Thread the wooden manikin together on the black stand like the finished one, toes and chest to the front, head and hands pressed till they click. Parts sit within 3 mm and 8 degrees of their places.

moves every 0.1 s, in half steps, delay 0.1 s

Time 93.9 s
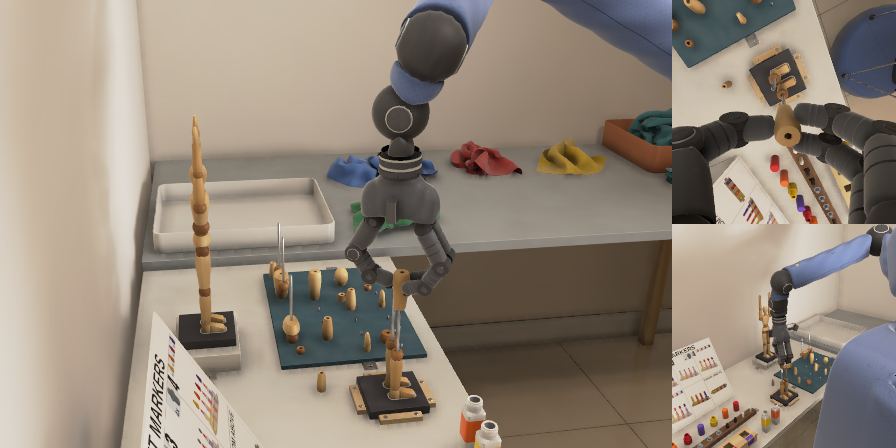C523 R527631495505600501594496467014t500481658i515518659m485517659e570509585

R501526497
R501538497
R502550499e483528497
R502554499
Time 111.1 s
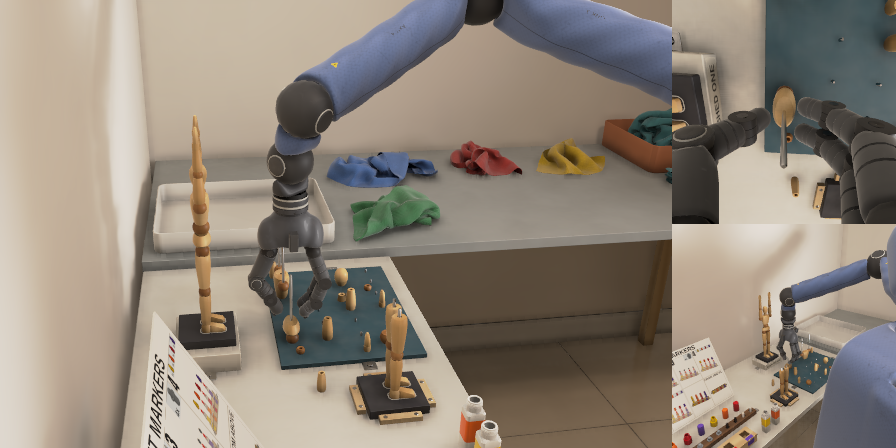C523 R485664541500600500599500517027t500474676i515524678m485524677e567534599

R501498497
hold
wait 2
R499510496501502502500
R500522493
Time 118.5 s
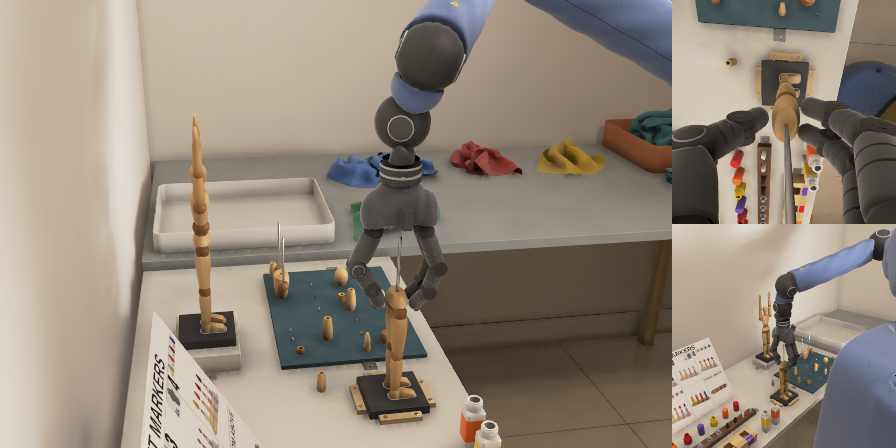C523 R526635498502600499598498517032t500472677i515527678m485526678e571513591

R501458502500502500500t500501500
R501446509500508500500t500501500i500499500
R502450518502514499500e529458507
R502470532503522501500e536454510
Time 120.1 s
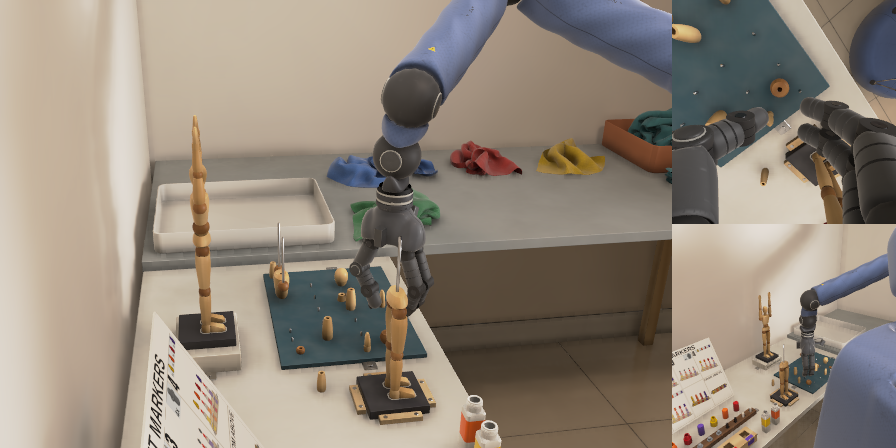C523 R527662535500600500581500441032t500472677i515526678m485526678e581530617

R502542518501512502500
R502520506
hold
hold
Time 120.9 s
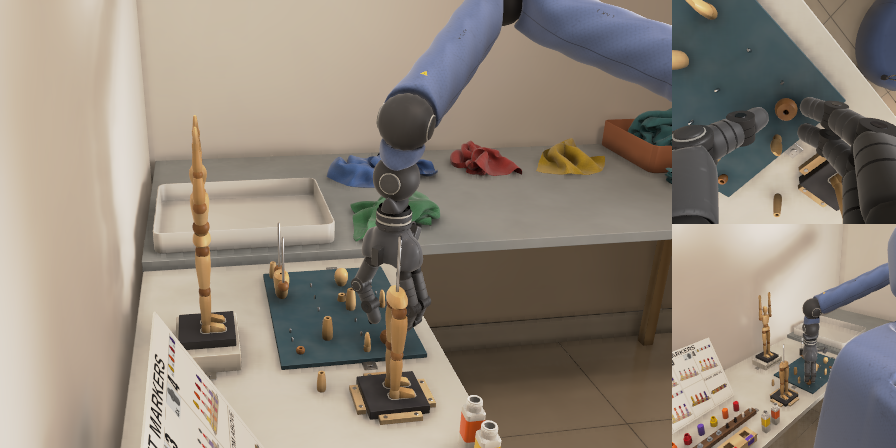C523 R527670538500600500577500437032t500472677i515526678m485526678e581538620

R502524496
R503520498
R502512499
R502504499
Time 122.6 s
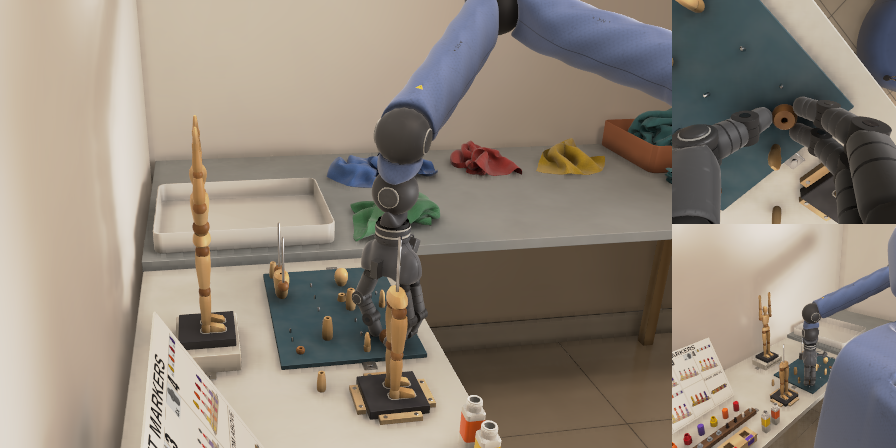C523 R527675538500600500577500437018t500477677i515518678m485517678e579541619

hold
hold
R503494498
R503482498
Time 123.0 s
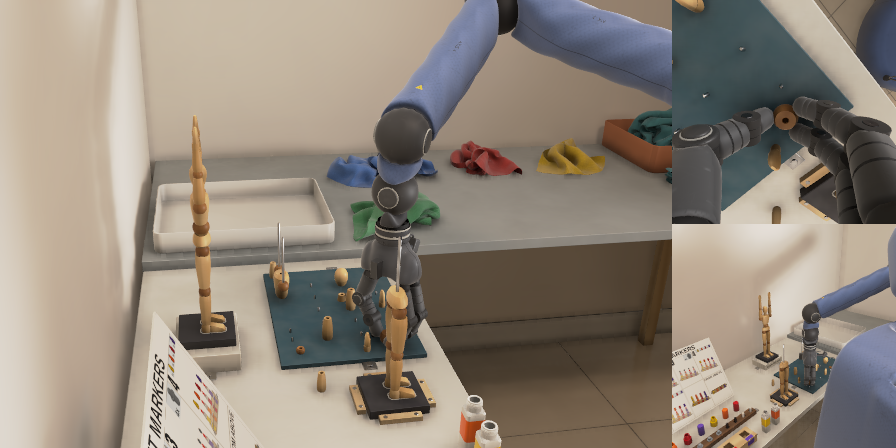C523 R527674538500600500577500437017t500479676i515518678m485517677e579541619

R502462499
R501444497e513466501
R502422492
R502404484
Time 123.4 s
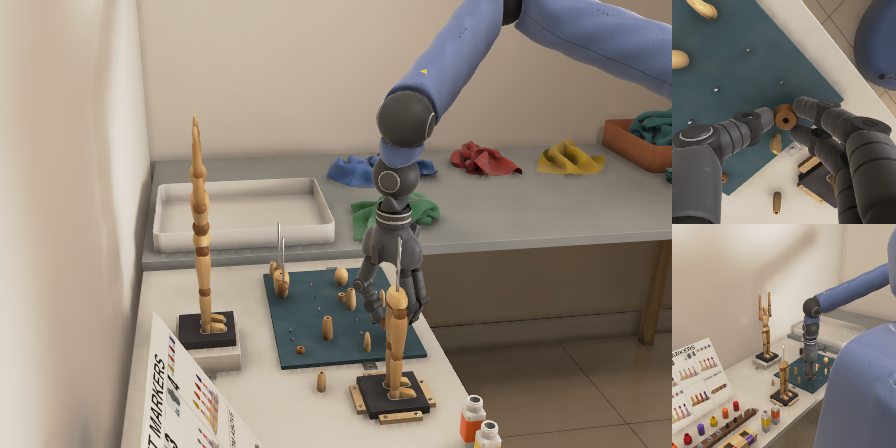C523 R527663537500600500577500437017t500479676i515518678m485517677e582534620

R501396477502498499500
R499394470502496499500e510440479
R499396462502494499500e508436473
R500396454500494500500e507438468
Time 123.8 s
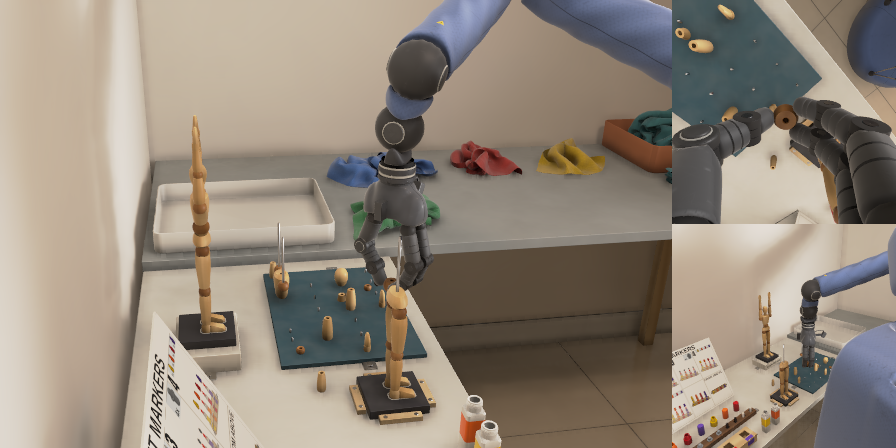C523 R527641531500600500579500439017t500479676i515518678m485517677e585520616

R501398448500494500500e504442466
R501404444502494499500e499444460
R498408441501492497500e496448455
R498412436499492498500e498446451
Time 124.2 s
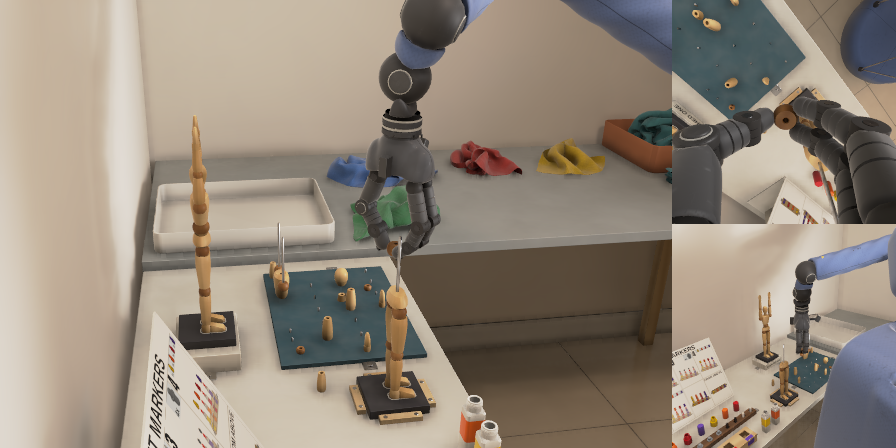C523 R527620520500600500582500443017t500479676i515518678m485517677e586507607

R498414429500492500500e510416433
R502420424500490500500e521394413
R501436427500490500500e513422423
R501458437500492500500e498464448
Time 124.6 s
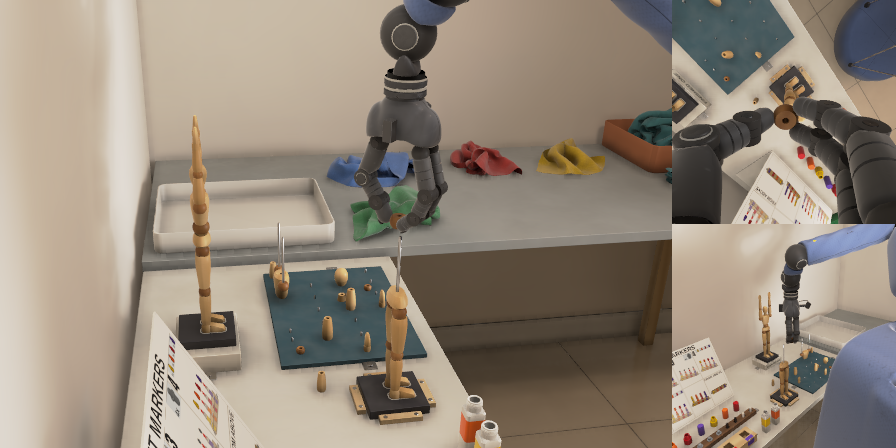C523 R526603505500600501586500448017t500479676i515518678m485517677e589488590

R498488458
R498508475500496500500
R501512487
R503502493498500501500
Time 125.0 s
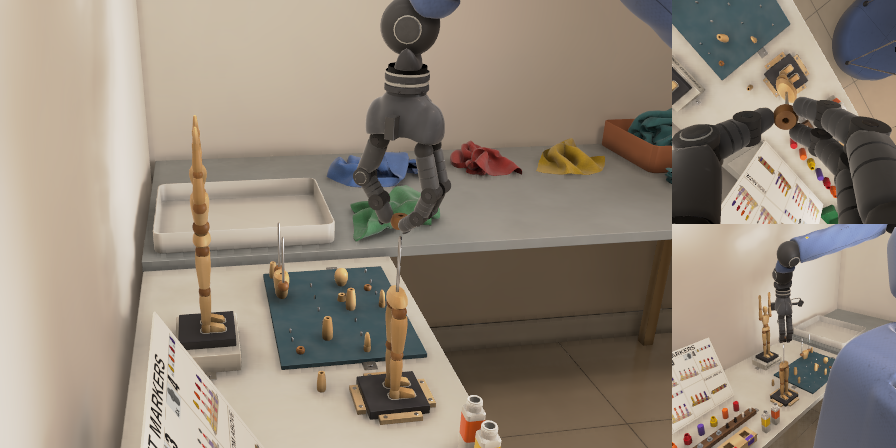C523 R526604499500600501587500451017t500479676i515518678m485517677e586487585

hold
hold
R503506498
R503514498
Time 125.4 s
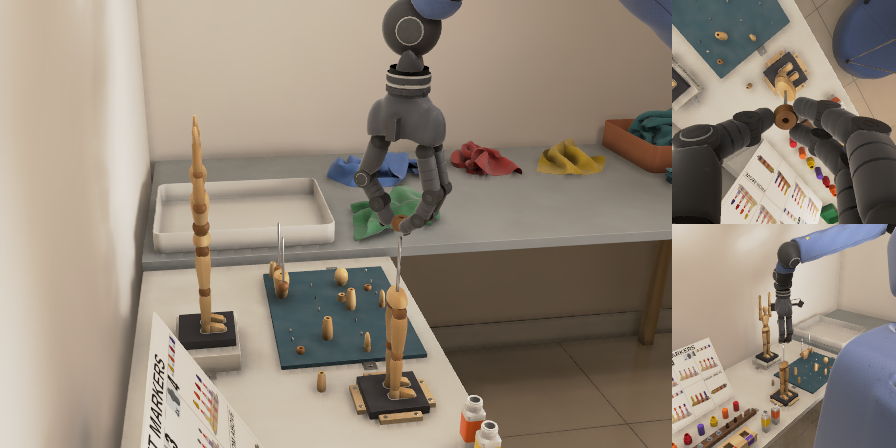C523 R526604498500600500587500451017t500479676i515518678m485517677e586488586

R503514498
R501512497
R501516497
R501524497
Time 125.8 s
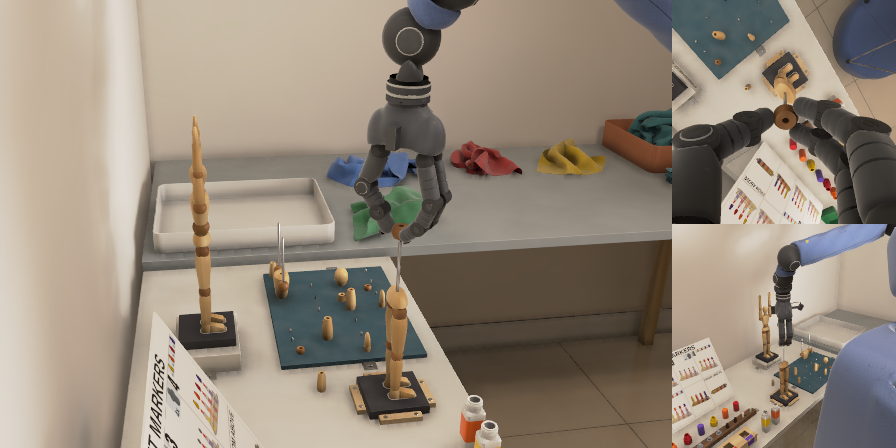C523 R526608498500600500587500451017t500479676i515518678m485517677e585490586

R503538498
R503546498e479524502
R502550496e478526500
R502550496e478530500
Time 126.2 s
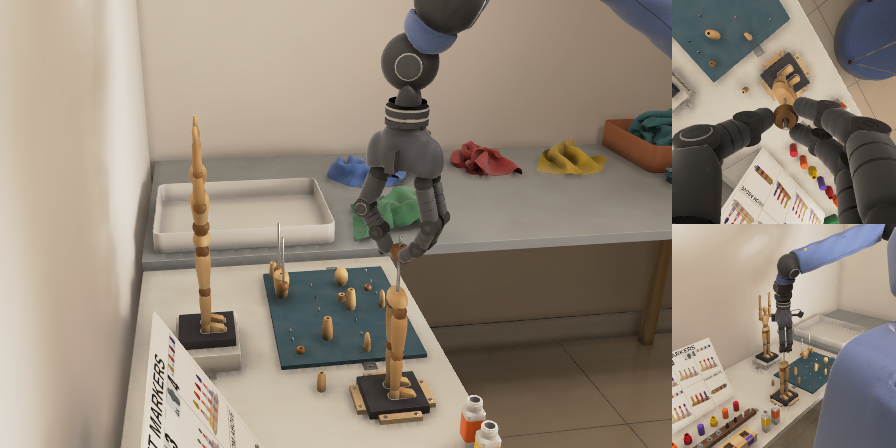C523 R526617498500600500587500451017t500479676i515518678m485517677e581495586

R502548499e478532503
R502542499500500500500e481528503
R501530497
R502520496
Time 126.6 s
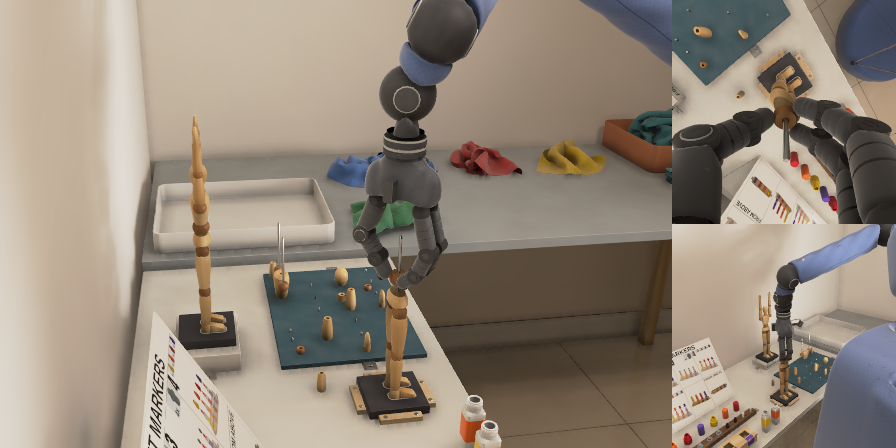C523 R526627498500600500587500451017t500479676i515518678m485517677e577500586

hold
R502500499t500505499
Rt500502500i500498500m500499500
Rt500499500i500501500m500501500
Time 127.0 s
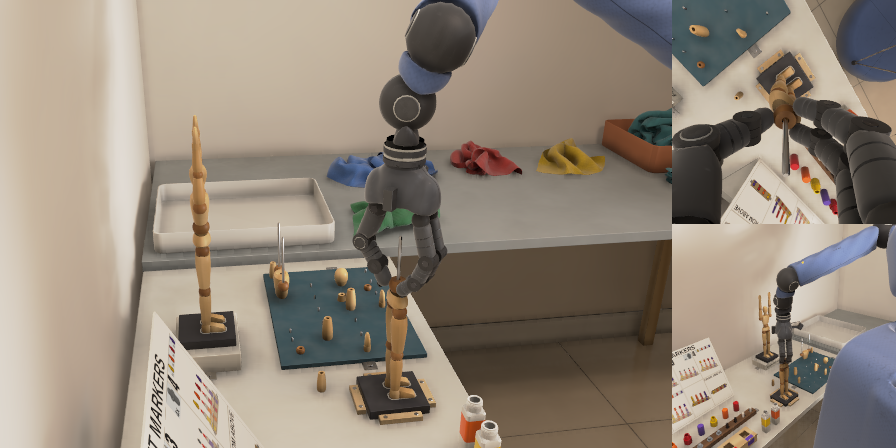C523 R526628498500600500587500451017t500478677i515518678m485517677e576501586

Rt500498499i500502500m500503500
Rt500497500i500504500m500504500
Rt500496500i500505500m500505500
Rt500496500i500505500m500506500
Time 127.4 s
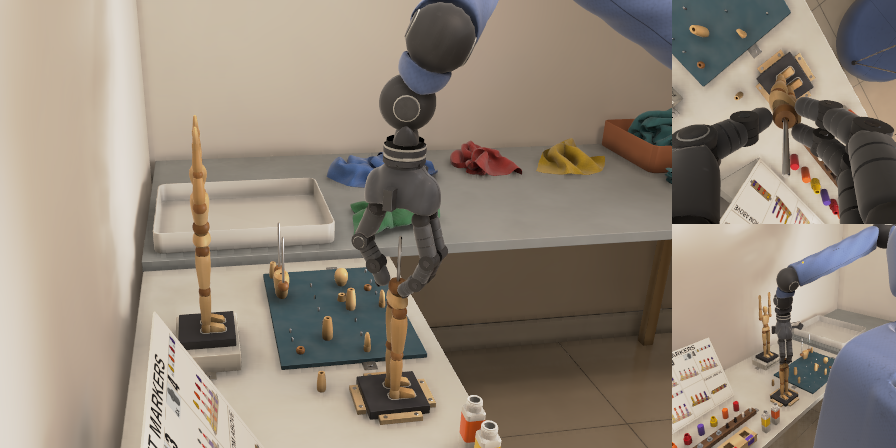C523 R526628498500600500587500451024t500475677i515522678m485521678e576501586

Ri500504500
Rt500499500
Rm500502500
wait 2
R502476496
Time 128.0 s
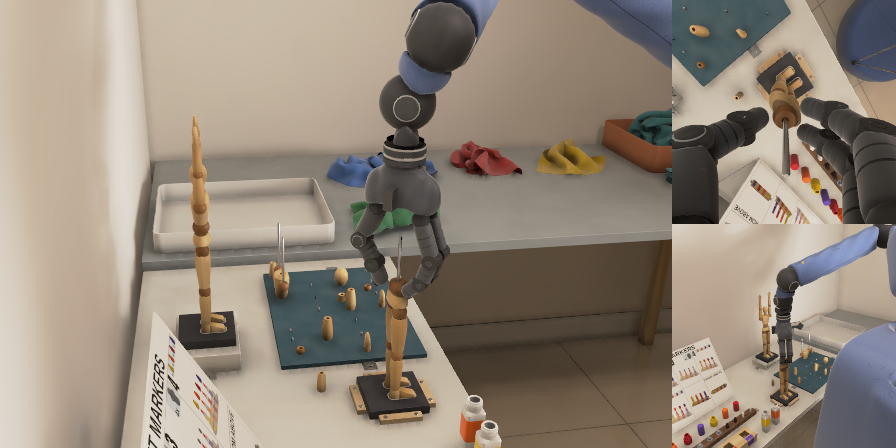C523 R526628498500600500587500451031t500473677i515526678m485526678e576501586

R502452496
R503426498
R503410498e535454498
R499412498e534454494
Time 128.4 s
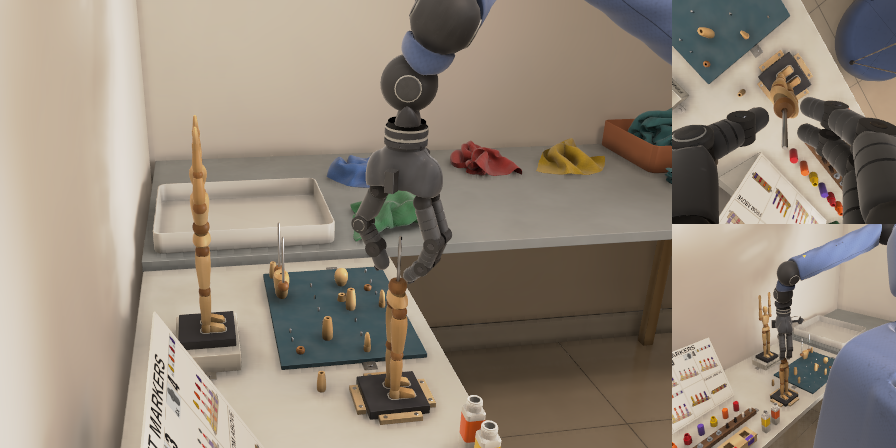C523 R527616498500600500587500451031t500473677i515526678m485526678e582493587

R497430499t500497500i500503500m500503500e527466496
R488454518502494499500
R475474541502488499500
R460494566500484500500
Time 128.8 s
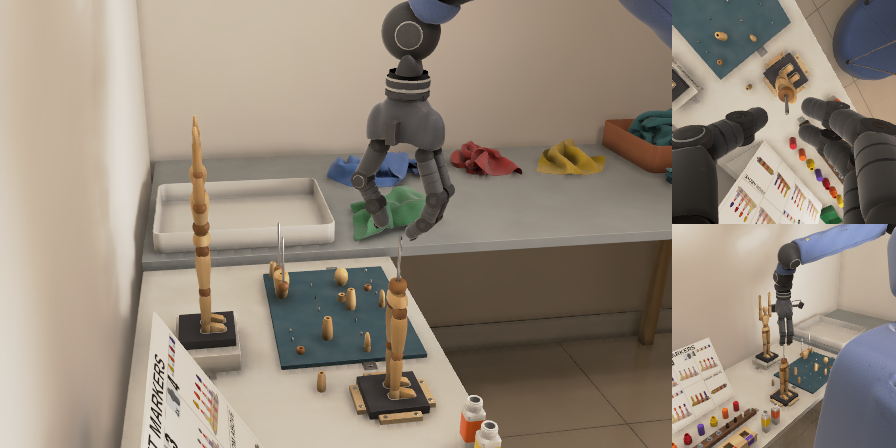C523 R525604501500600501589500454036t500470677i515528678m485528678e587487588

R451508584500480500500
R447516589500478500500e510514532
R445522590501476502500e506514527
R446526588502476503500e502518525
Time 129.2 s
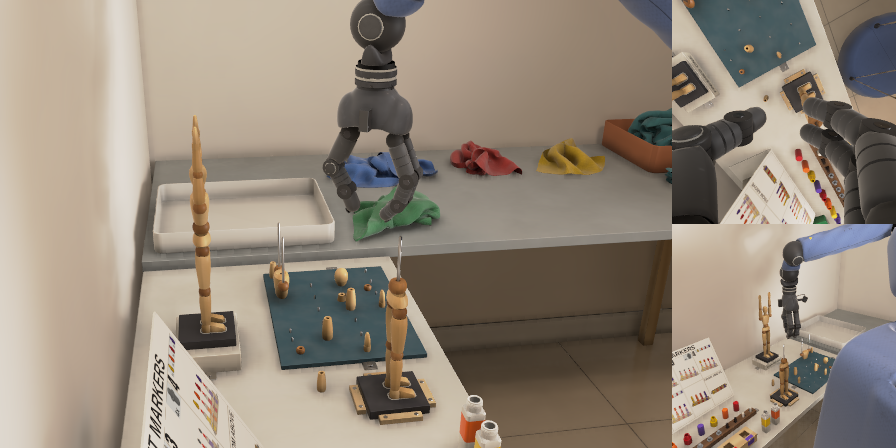C523 R514606520501600499595499467037t500470677i515529678m485529678e590490595

R447532589501478502500e497524524
R447536589501478502500
R447540586501478502500
R451542584501478502500
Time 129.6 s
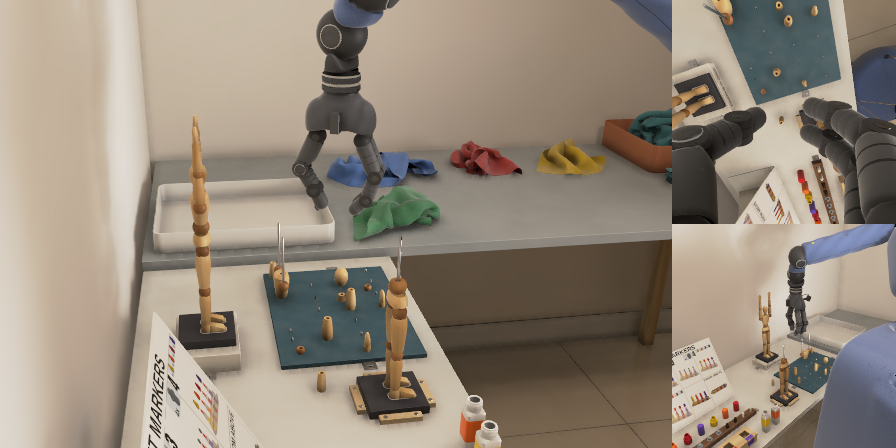C523 R502614540501600499599499484037t500470677i515529678m485529678e589495600

R450544583502480503500e481544522
R450550583502480503500e476560528
R451556581501480502500e474562525
R454562578503480501500e470574527
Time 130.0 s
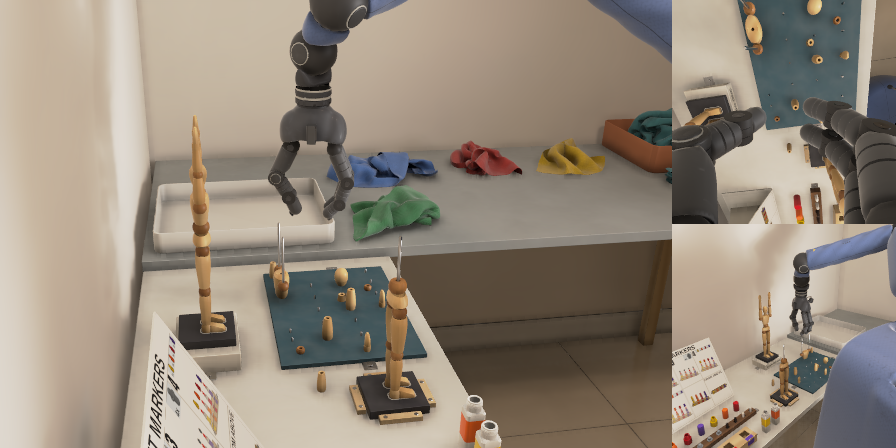C523 R491625559501600499600499500037t500470677i515529678m485529678e585506605

R456566571504482502500e471572522
R460578566501484502500e472570516
R465584555501486502500e470584520
R475590538501488502500e473584521
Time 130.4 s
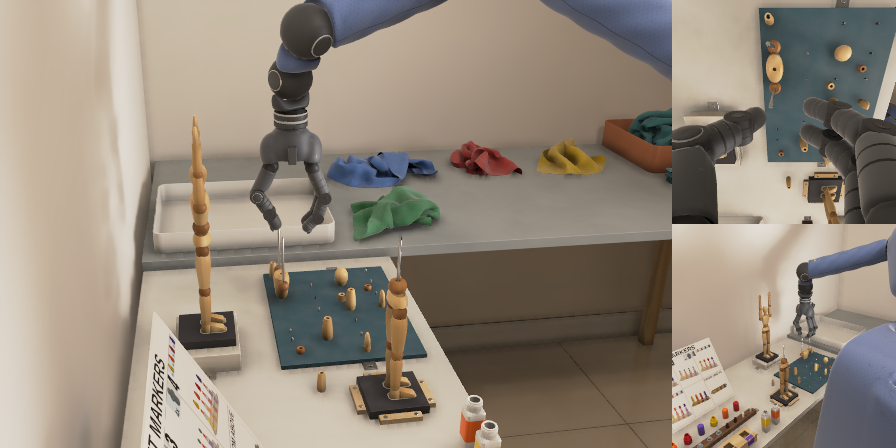C523 R481640574501600499599499513037t500470677i515529678m485529678e580521609

R486592522
R495574506502498503500
R499550498
R502522496
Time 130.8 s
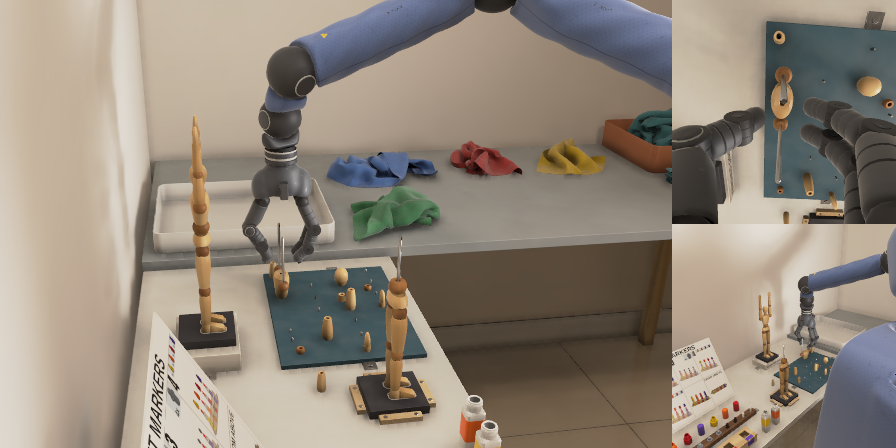C523 R478658579501600500598499518037t500470677i515529678m485529678e576532611

hold
hold
R502496499500500500500
hold
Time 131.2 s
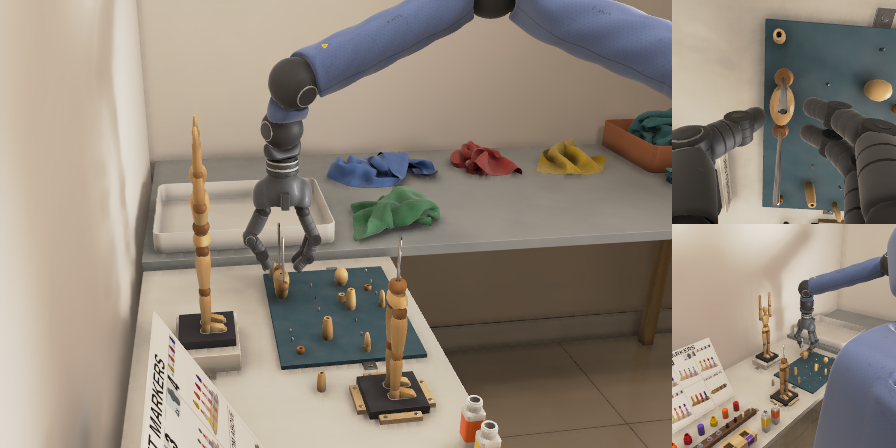C523 R479660579500600500598500518037t500470677i515529678m485529678e576532611

R499502498
R496510501500502500500e491526501
R494520502500504500500e490544507
R497528499e491546508
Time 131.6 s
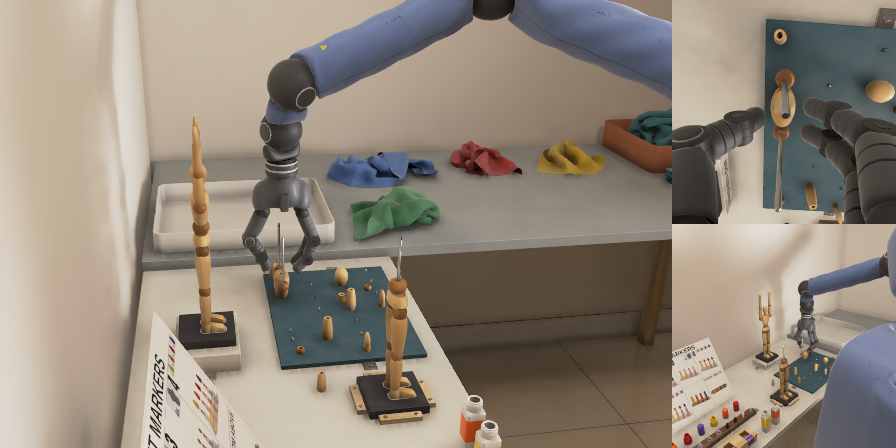C523 R478662580500600500599500517037t500470677i515529678m485529678e575536612

R502528499e492538506
R502516499e494522502
R503510498e494514499
hold
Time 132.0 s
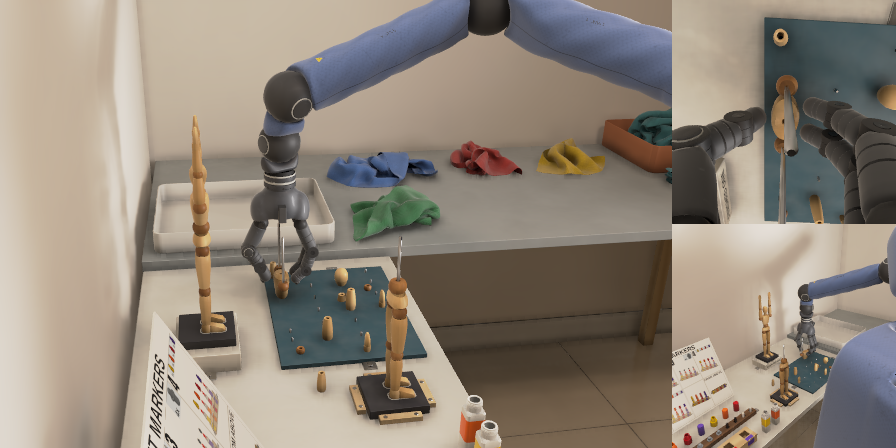C523 R478668580500600500599500516037t500470677i515529678m485529678e574541613

hold
Rt500504500i500496500m500497500
Rt500505500i500495500m500496500
Rt500505500i500495500
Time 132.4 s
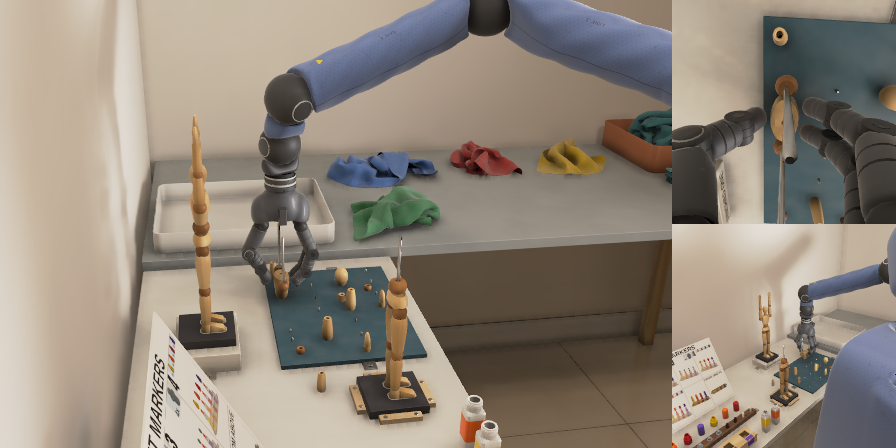C523 R478668580500600500599500516032t500472677i515526678m485527678e574541613

Rt500505500i500495500m500496500
Rt500505500i500495500m500496500
Rt500501500i500495500m500496500
Rt500502499i500498499m500499500
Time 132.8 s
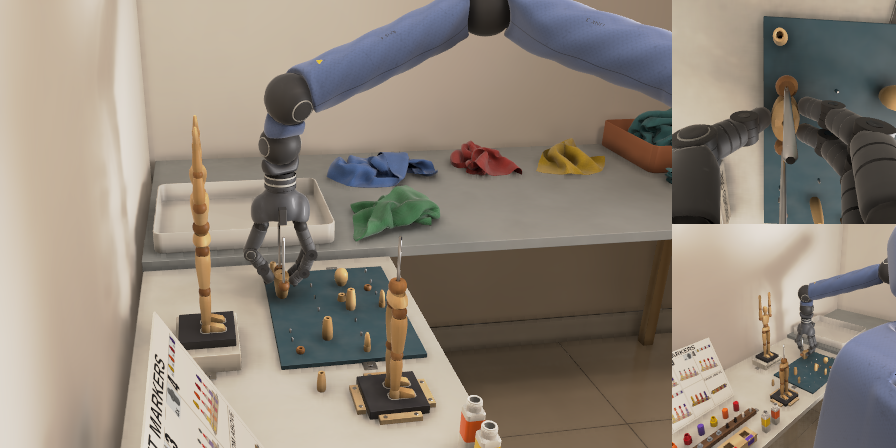C523 R478668580500600500599500516026t500475677i515522679m485524678e574541613

Rt500505498i500497498m500498499
Rt500509497i500495498m500497499
Rt500509497i500494498m500495498
hold
Ri500493498
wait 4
R502494499
hold
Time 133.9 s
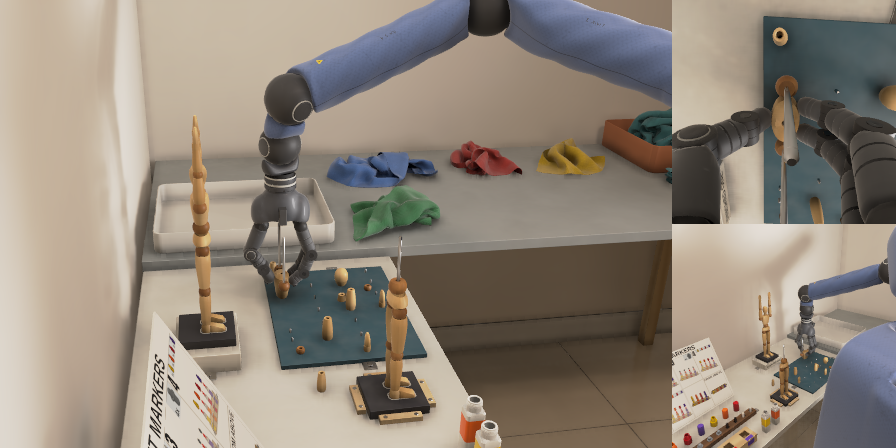C523 R478668580500600500599500516024t500477676i515522678m485524678e574541613

hold
hold
R501488497
R502476496
R506464491
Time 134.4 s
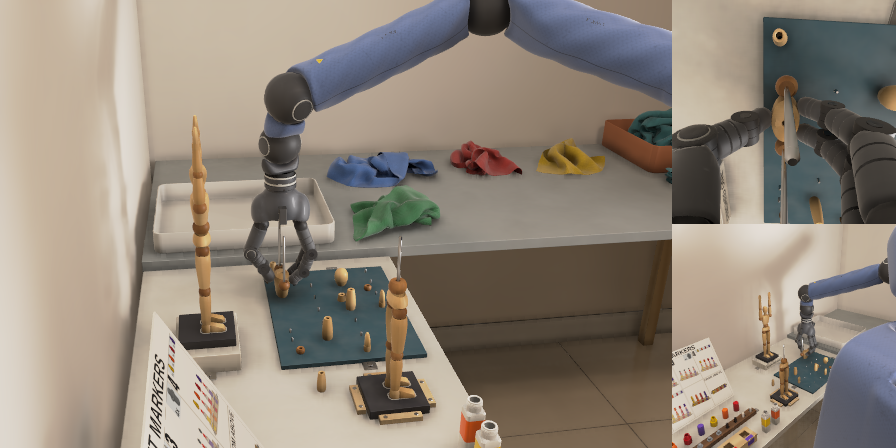C523 R478667580500600500599500516024t500477676i515522678m485524678e575539613

R512454482
R521442464
R532432447
R537426436
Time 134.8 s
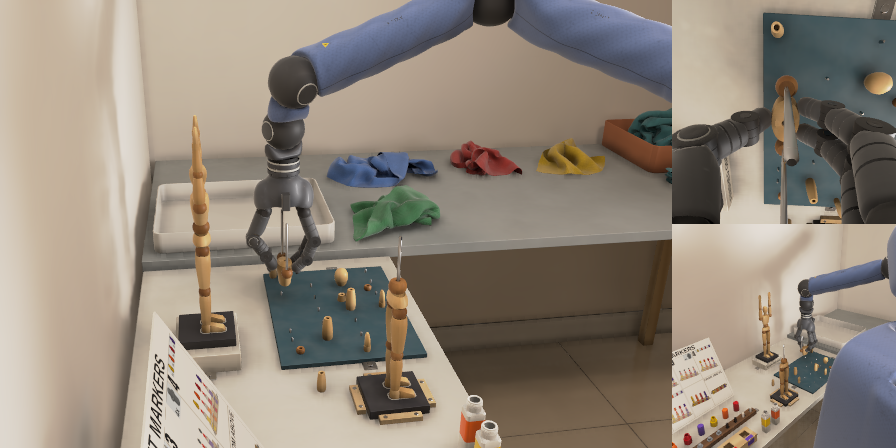C523 R481656575500600500599500516024t500477676i515522678m485524678e578533614

R540428431e510458490
R543428428499498498500e509458489
R543430428e509462489
R544432429e508464487
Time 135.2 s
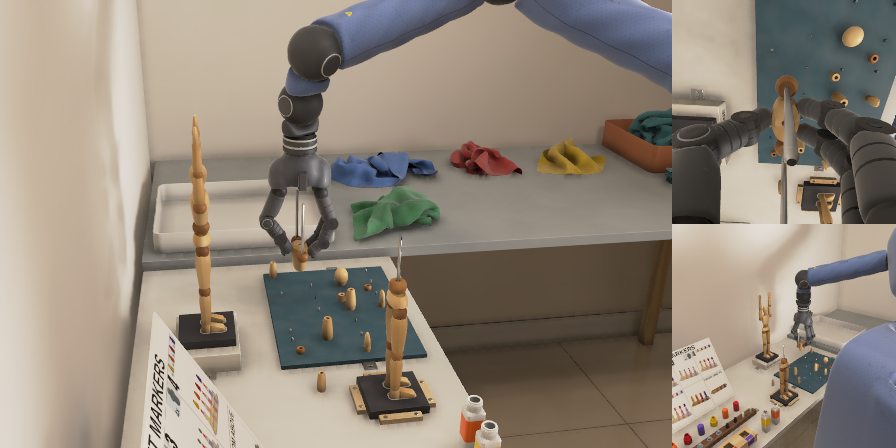C523 R489641560499600500599501517024t500477676i515522678m485524678e581523612

R544434426e508448476
R545432424e511434466
R545434424e510444469
R546436425
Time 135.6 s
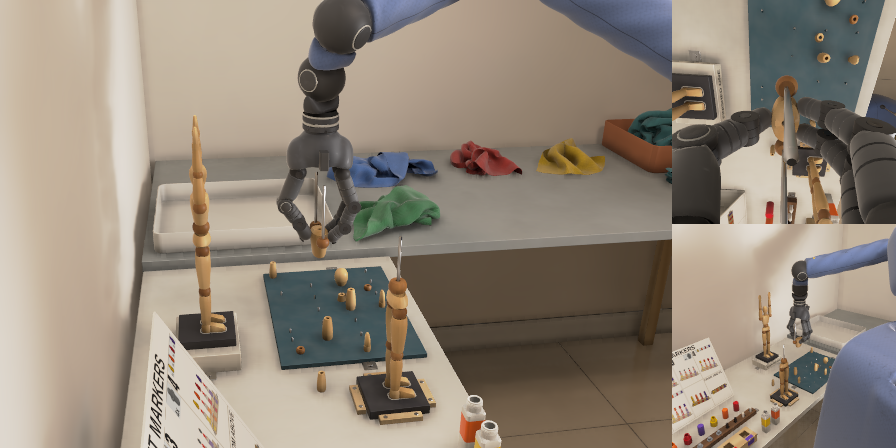C523 R499627545499600500599501517024t500477676i515522678m485524678e584510607

R544436426e509448467
R546436425e514434457
R546438425e513446462
R546438422499498498500e507460468
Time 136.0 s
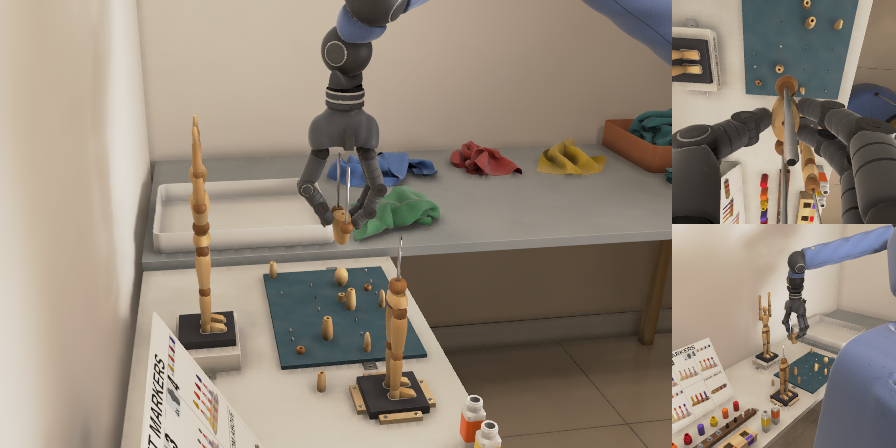C523 R508614529500600500599500517024t500477676i515522678m485524678e587497599

R546440425
R546440422
R545442421e506464462
R545446424e520442448
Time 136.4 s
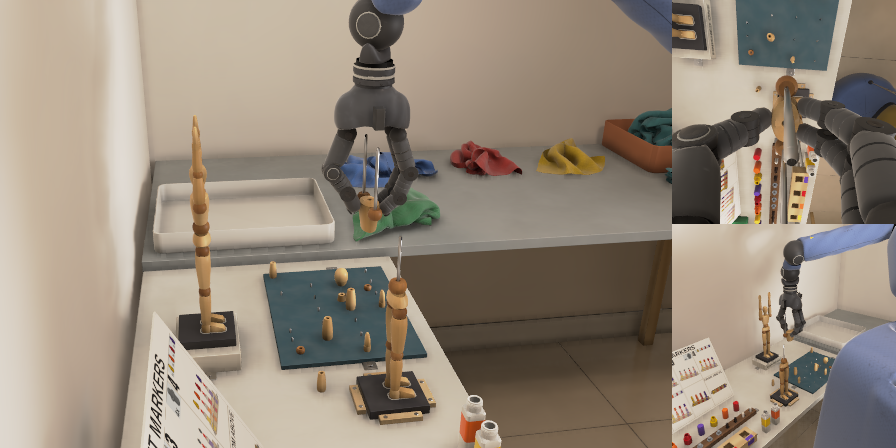C523 R518601513500600500598500518024t500477676i515522678m485523678e589489592

R542454430e520448450
R533468446
R521486464499498498500
R510496483
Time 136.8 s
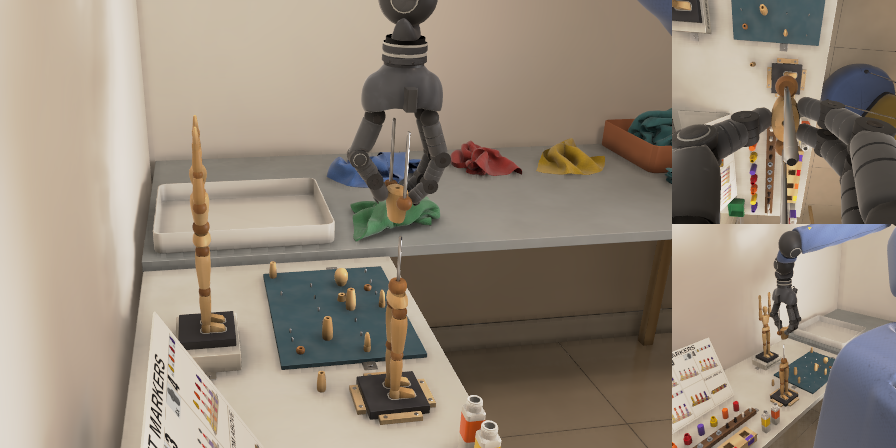C523 R526593499500600500598500518024t500477676i515522678m485523678e592481584

hold
R502496496
hold
hold
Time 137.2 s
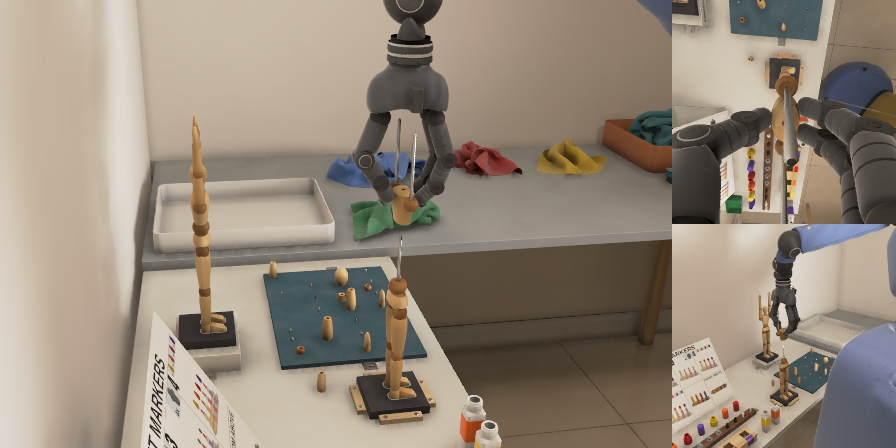C523 R526593498501600500598499518024t500477676i515522678m485523678e592481584

hold
R501498497
hold
R501498497
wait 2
R502510496502504503500
R502522496502508503500
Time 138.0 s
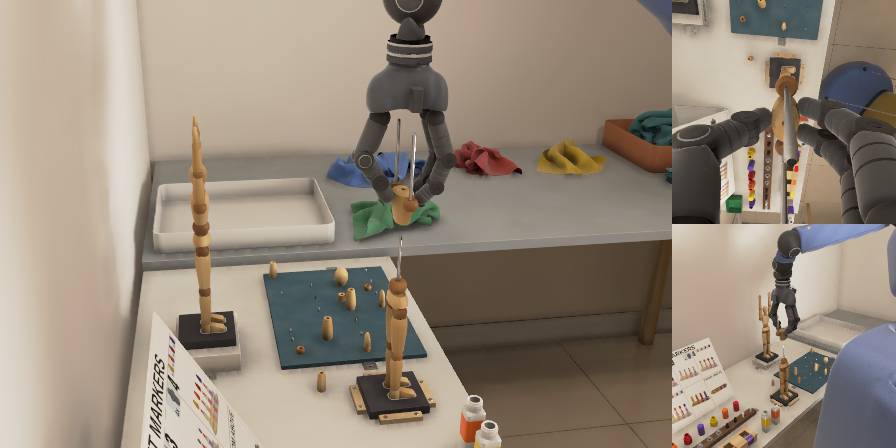C523 R526593498500600500598500518024t500477676i515522678m485523678e591481584

R501524497503506501500
R501520497
R502510496501500502500
R502502496
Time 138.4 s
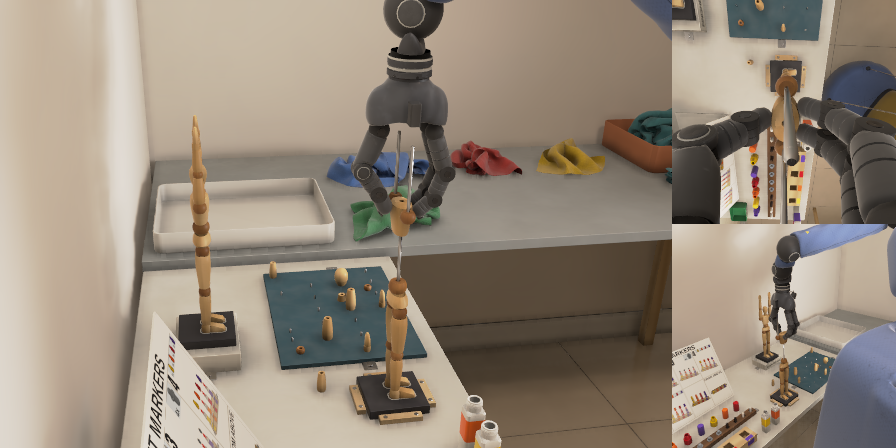C523 R526599498499600501599500515024t500477676i515522678m485523678e589483583

hold
hold
R503504498
R503510498
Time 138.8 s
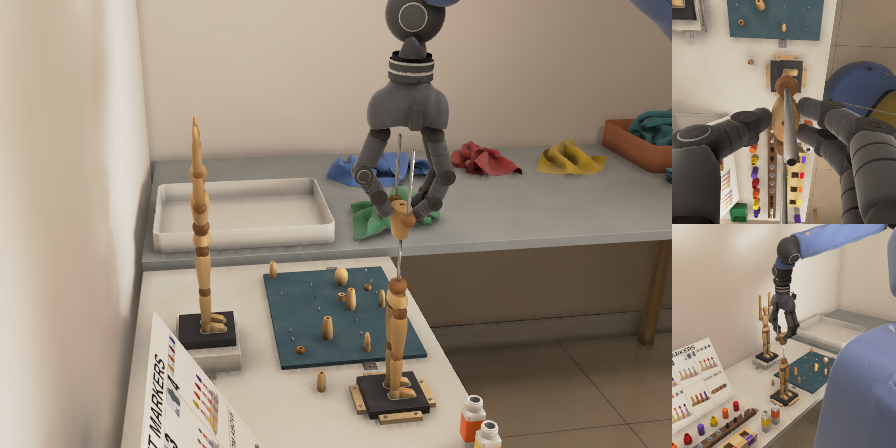C523 R526599498499600501599501515024t500477676i515522678m485523678e589483584

R501516497
R501522497
R501538497e482518502
R503550498e478526503
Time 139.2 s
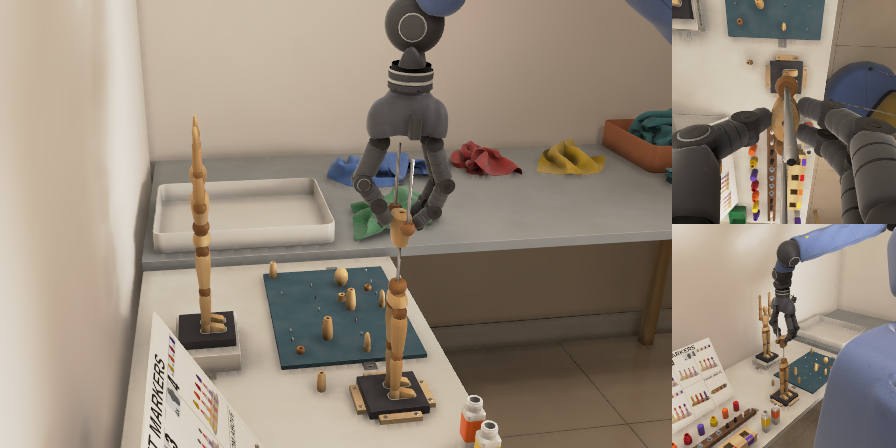C523 R526604498499600502599501515024t500477676i515522678m485523678e586486584

R503554498e476532504
R503550498e477532506
R501536497e482524505
R501522497e488516503
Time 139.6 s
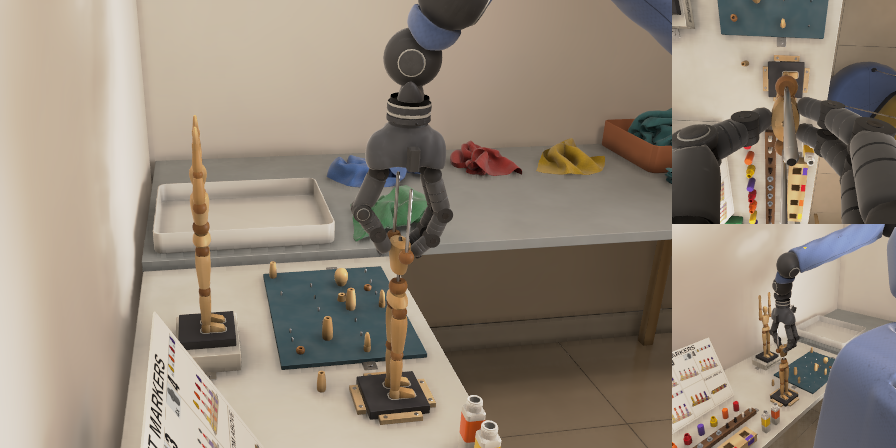C523 R526615498499600502599501515024t500477676i515522678m485523678e582492584

hold
R503500498t500506499i500495499m500496499
Rt500502500i500498500m500499500
Rt500499500i500501500m500501500
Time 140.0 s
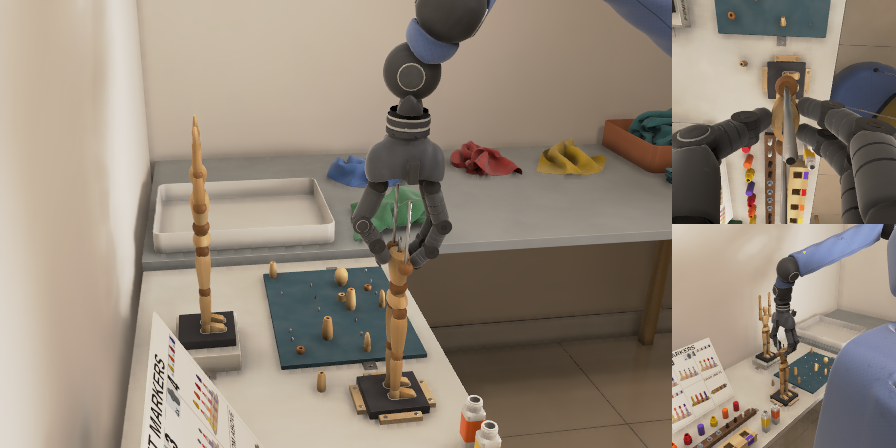C523 R526617498499600502599501515024t500476677i515522678m485523678e581492584

Rt500498500i500502500m500502500
Rt500497500i500504500m500504500
Rt500496500i500505500m500505500
Rt500496500m500503500
hold
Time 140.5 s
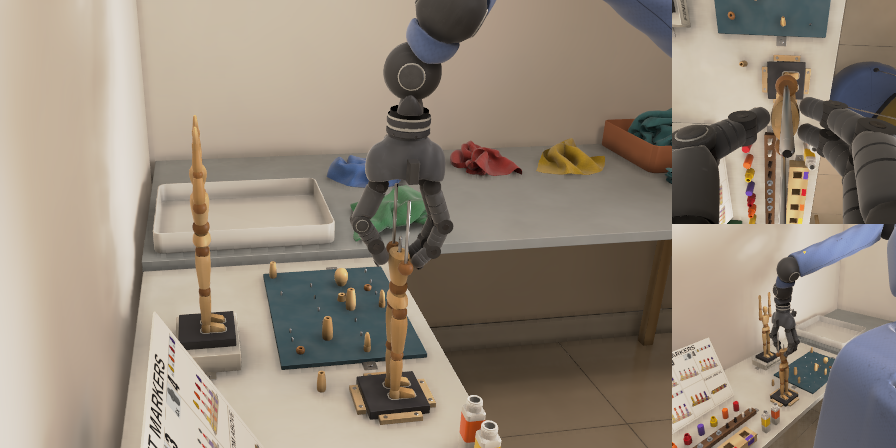C523 R526617498499600502599501515033t500472677i515527678m485528678e581492584

hold
Rt500499500
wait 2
R501478497
R501454497
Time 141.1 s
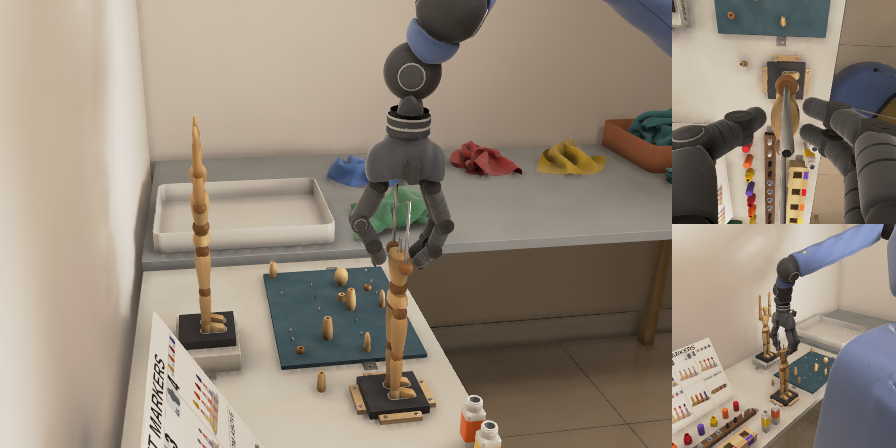C523 R526616498499600502599501515036t500470677i515529678m485529678e582492584

R502428496
R503410498t500505500i500495500m500496501e537456497
R501400504500502500500t500506500i500494500m500490501e543452495
R497400514t500506500m500495500e543456500
